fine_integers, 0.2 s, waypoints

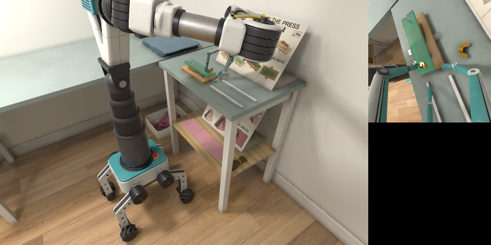R 434 -146 844, -26 41 -88, 47 -74 -48, 75, tips 0 -43 199, 38 22 199, -39 22 199. Base. Camera -245 -922 1382, 41 65 -63, 82 -57 -5
43426,-14555,84416,-25502,-7330,1908,7487,0,-4279,19916,3809,2191,19920,-3893,2211,19907,0,0,0

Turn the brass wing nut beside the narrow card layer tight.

44409,-13418,84401,-25504,-7327,1864,7758,0,-4718,19936,3838,2202,19923,-3882,2212,19914,3,-1,0
